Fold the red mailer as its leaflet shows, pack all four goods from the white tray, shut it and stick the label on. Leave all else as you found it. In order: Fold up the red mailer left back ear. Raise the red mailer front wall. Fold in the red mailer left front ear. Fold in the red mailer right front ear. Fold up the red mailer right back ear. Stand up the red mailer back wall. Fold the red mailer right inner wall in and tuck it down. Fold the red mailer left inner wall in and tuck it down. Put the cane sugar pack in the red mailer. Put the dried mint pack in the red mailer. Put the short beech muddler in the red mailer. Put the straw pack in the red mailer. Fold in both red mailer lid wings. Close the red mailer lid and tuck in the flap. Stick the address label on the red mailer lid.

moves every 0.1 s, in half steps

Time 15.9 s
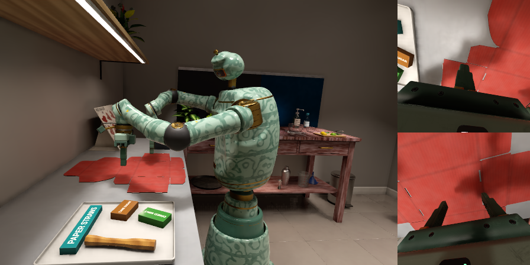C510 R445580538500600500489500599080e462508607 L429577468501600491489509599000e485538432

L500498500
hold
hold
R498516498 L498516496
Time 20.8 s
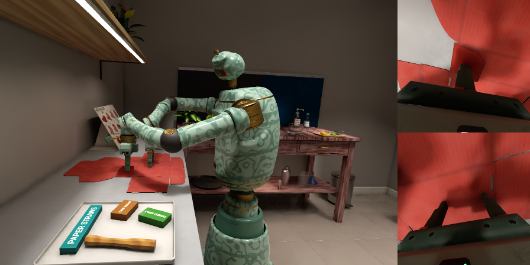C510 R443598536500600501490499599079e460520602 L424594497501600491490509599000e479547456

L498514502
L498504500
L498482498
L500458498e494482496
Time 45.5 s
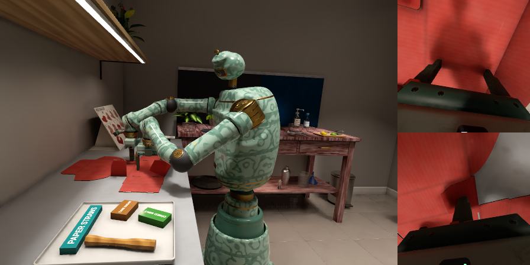C510 R417596544500600509494491599000e459521594 L446598513500600508600499505099e488564454

R498488500
R498470500
R498446500
R498432500500500500510
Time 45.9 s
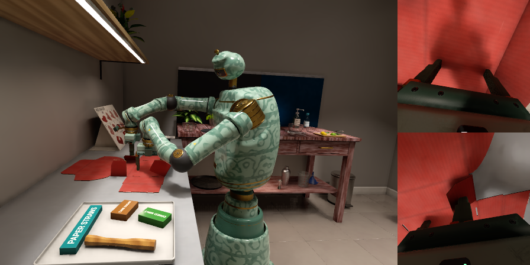C510 R416590544500600509494491599000e459518595 L446598513500600508600499505099e488564454

R494424504500500500507
R487426511498500504516
R474448526491500509500
R465476537487500511510
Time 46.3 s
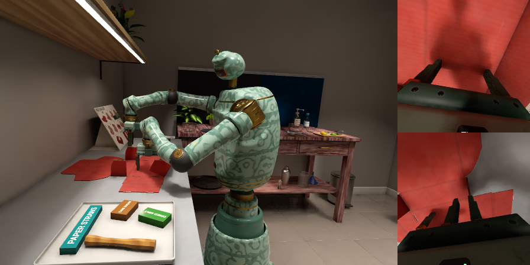C510 R413575547495600505494495600030e460510600 L446598513500600508600499505099e488564455

R465492537489500511500e507496543
R476496524493498508500
R487498511496498504500
R494502504498500502500
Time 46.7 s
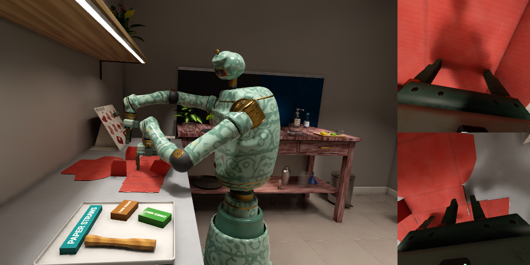C510 R409574552491600500494500600030e461510606 L446598513500600508600499505099e488564455

hold
hold
hold
R498520502
R496540504500500500496
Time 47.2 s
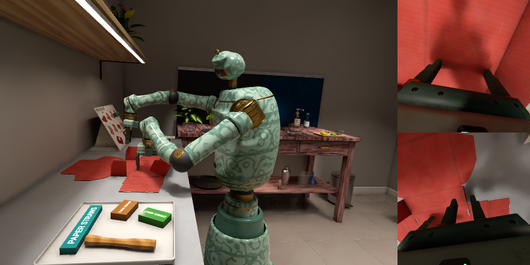C510 R409575552490599500494500600030e461510607 L446598513500600508600499505099e488564455

R496556506
R496560504
R498552502
R498538500
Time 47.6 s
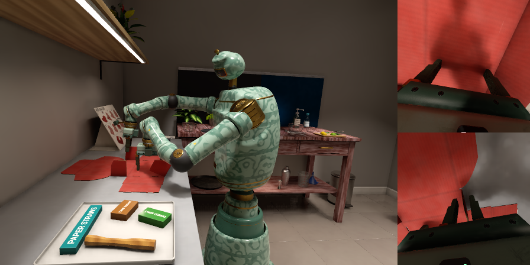C510 R408587553490599499494500600026e461517606 L446598513500600508600499505099e488564454

R498520500
R498508500
hold
R500502500500500500494
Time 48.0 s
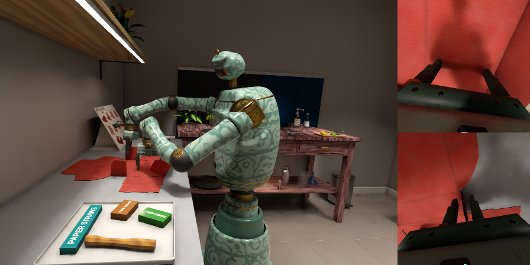C510 R408589553490599499494500600026e461519606 L446598513500600508600499505099e488564455

hold
R498500500500500500494
hold
R498500500500500500495
